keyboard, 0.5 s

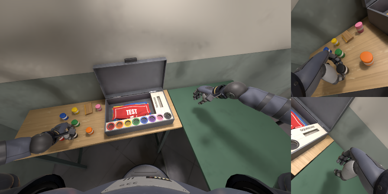R 318 527 386, 0 100 0, -36 0 93, 20, tips 15 29 124, 21 65 125, 4 64 125, -13 65 121, -28 66 109. L -435 634 218, 0 100 0, 39 0 -92, 28, tips 15 -25 125, 24 -68 126, 7 -67 125, -10 -40 62, -21 -40 56. Base. Head 0 52. Camera 675, 0 79 62, 100 0 0

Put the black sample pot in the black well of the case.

L> d1 r10 x15 thumb 1 -1 0 index 0 1 -1 middle 0 1 -1 ring 0 0 -3 little -1 -1 -4
